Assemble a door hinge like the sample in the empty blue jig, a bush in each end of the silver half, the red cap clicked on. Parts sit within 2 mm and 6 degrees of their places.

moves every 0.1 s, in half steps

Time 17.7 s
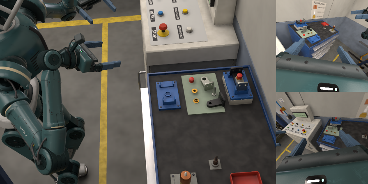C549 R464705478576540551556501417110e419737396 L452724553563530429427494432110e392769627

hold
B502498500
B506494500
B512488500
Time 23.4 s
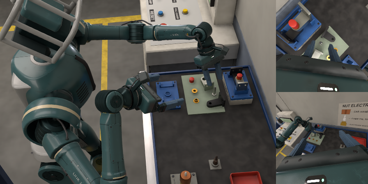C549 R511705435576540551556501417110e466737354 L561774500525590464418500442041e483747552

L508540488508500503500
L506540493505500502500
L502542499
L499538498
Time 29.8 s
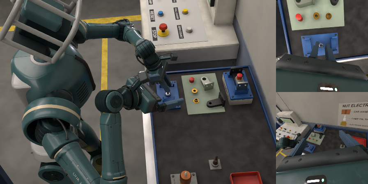C549 R511705435576540551556501417110e466737354 L515778500540591490474500403022e468757571

L545424494499510498500e538438497
L563438490498518496500e531450491
L569466488498528496500
L564488488498534494500
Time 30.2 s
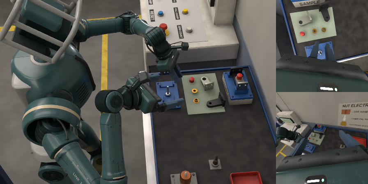C549 R511705435576540551556501417110e466737354 L527765499540590484463500407022e475747569

L558500488495538493500
L552506489494538492500
L547508488494538492500
L544510490495538493500
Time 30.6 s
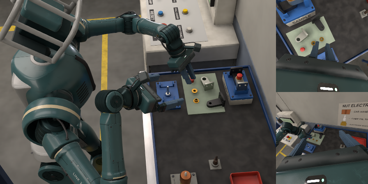C549 R511705435576540551556501417110e466737354 L538766496538588470439500421022e476747568

L544510490495538493500
L544510490495538493500
L543510488493538494500
L543510488493538494500
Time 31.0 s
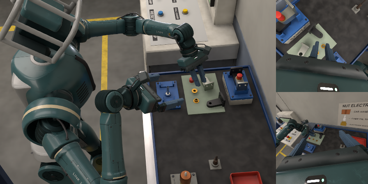C549 R511705435576540551556501417110e466737354 L547768494531585457419500441022e477747565

L545510489493538494500
L550510489494538496500
L558512488492534497500
L561516489494530496500
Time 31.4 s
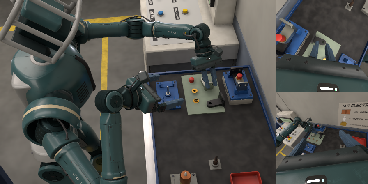C549 R511705435576540551556501417110e466737354 L558771491519582446406499465022e483744555

L553520492497522497500
L541524493499512498500
L525524498
L511518500
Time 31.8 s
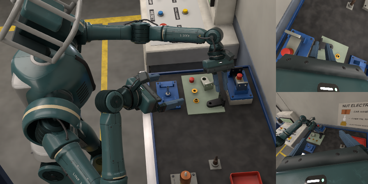C549 R511705435576540551556501417110e466737354 L567776490514581443403500476022e487740543

hold
L501504502500500500500
hold
L500500500
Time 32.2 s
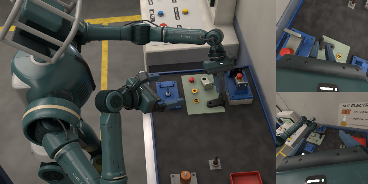C549 R511705435576540551556501417110e466737354 L567777490514581443403500476022e487740542

hold
hold
hold
L501508493
L503518486
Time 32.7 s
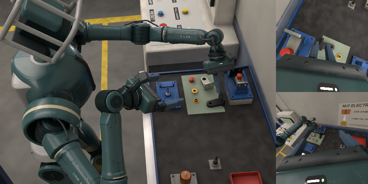C549 R511705435576540551556501417110e466737354 L567777490514581443403500476022e488740542

L503532486
L502540490
L500536496
L501524497
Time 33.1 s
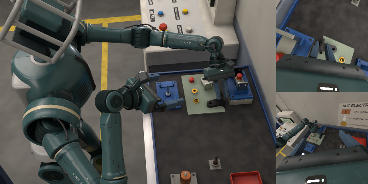C549 R511705435576540551556501417110e466737354 L568784487514581443403500476022e487742539

hold
L500504500
hold
L501500502500500500478
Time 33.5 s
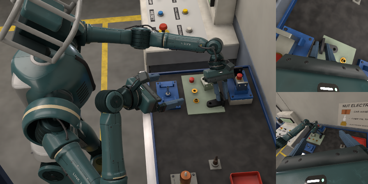C549 R511705435576540551556501417110e466737354 L568786487514581443403500476022e487743539

hold
hold
hold
hold
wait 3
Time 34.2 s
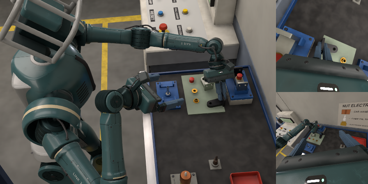C549 R511705435576540551556501417110e466737354 L568786487514581443403500476007e487743539

L498488501
L494474502
L479466507500494500500
L459466516500488500500
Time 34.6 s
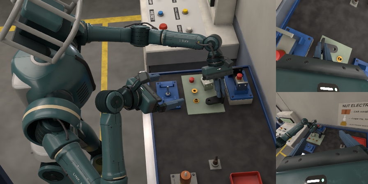C549 R511705435576540551556501417110e466737354 L565781488516581444404500473007e486743543

L446474526500476500500
L440478528498464501500e452540590
L436482528498454501500
L434480528498444501500
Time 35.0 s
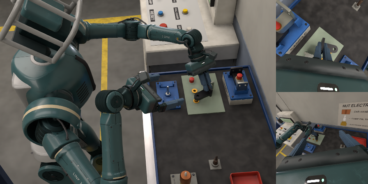C549 R511705435576540552556501417110e466737354 L552777494532581450415501447007e477751562

L435480530498438501500
L436482530499434503500
L437482531499432503500
L437480531500430500500
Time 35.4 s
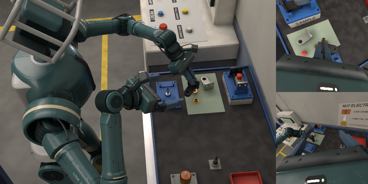C549 R511705435576540552556501417110e466737354 L539773501552580470450500413007e468753574

L434480535500432500500
L431480536500434500500e493512499
L426480536501440502500e497510499
L424480535501450502500e501492506
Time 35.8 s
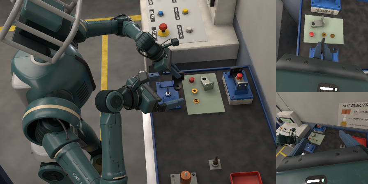C549 R511705435576540551556501417110e466737354 L524769509560580496493500400007e466755575

L435486530500466500500e498474520
L449498522500482500500e492470527
L466508512501492502500e492478523
L483512505
